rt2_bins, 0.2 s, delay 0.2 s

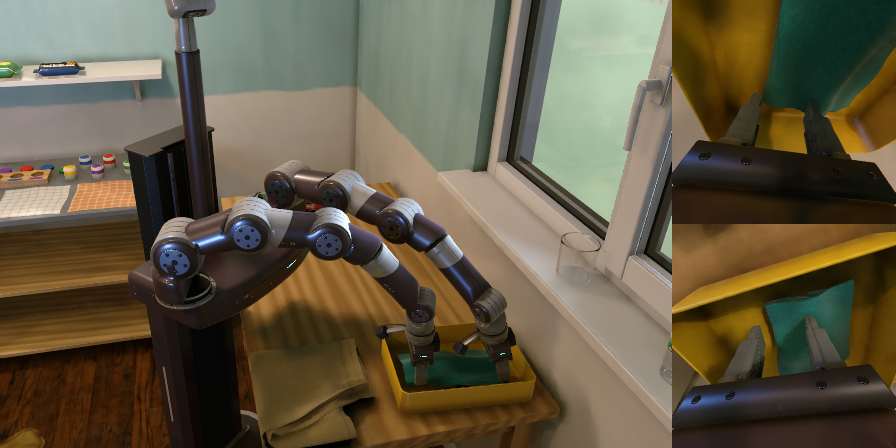R 486 133 51, -2 15 -99, -61 78 13, 49. L 646 257 51, 15 29 -95, -66 74 12, 51. Base. Camera 916 -908 1074, -47 73 -49, 84 55 1

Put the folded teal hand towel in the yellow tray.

0 128 127 128 128 128 128 136 128 128 128 128 128 128 130 128 128 128
